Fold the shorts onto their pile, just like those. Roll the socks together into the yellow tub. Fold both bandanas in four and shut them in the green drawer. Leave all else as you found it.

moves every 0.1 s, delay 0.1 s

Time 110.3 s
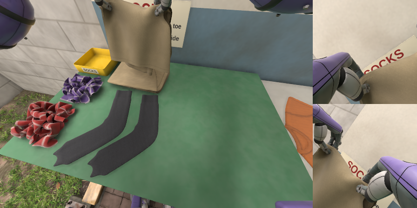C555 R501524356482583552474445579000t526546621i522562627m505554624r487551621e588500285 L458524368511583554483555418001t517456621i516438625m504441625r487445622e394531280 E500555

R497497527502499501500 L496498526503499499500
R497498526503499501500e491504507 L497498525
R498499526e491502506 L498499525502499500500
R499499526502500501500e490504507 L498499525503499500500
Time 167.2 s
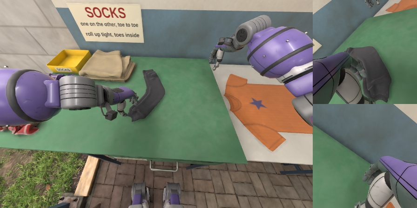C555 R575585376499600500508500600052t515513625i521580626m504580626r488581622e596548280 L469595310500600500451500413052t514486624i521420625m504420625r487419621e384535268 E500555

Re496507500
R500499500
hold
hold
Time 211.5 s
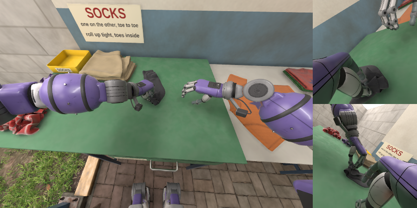C555 R535593322463591520420458543041t515519624i521575625m504575625r487576622e612564242 L490604334512598517442521421003t515464626i519446626m504447626r487452622e399546282 E500555

L503494504490500507500e514477517
L504495506489499508500
L504496507488499509500
L505497507487500510500
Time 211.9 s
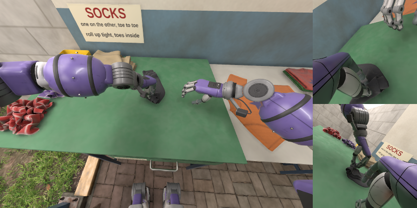C555 R535593322463591520420458543041t515519624i521575625m504575625r487576622e612564242 L491601335501600501441502419003t515464626i519446626m504447626r487452622e405537289 E500555

L507497508487500510500
L508498510487499509500
L507499510487499509500
L507499510487499510500
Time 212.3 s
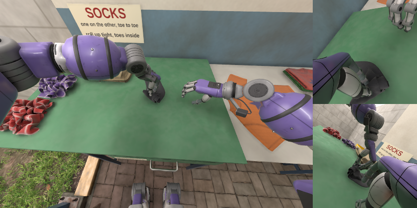C555 R535593322463591520420458543041t515519624i521575625m504575625r487576622e612564242 L493601338487597481443477421003t515464626i519446626m504447626r487452622e417531296 E500555

L507499509487499510500
L506501508488499508500
L505502507490500507500
L505504507490500508500
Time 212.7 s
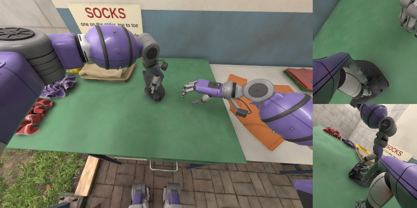C555 R535593322463591520420458543041t515519624i521575625m504575625r487576622e612564242 L495600341475590463449455427003t515464626i519447626m504447626r487452622e431530301 E500555

L505505508490499508500
L505506507490499507500
L505506507490500507500
L505507508491500507500
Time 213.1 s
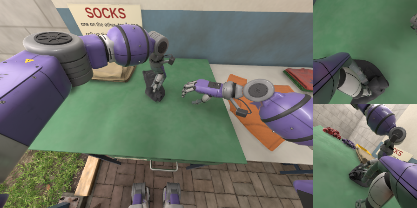C555 R535593322463591520420458543041t515519624i521575625m504575625r487576622e612564242 L497602343466579449455439435003t515464626i519447626m504447626r487452622e446533303 E500555

L505507506492499507500
L502505503495499504500
L500502501
hold
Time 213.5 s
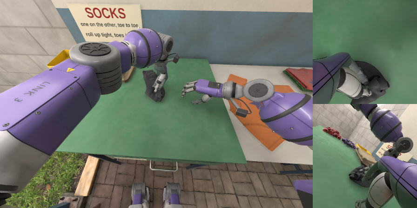C555 R535593322463591520420458543041t515519624i521575625m504575625r487576622e612564242 L498604345461571441460429442003t515464626i519447626m504447626r487452622e465537301 E500555

hold
hold
L500500501501500500500
L500499502505500497500t502473489i500515494m500508496r500499500
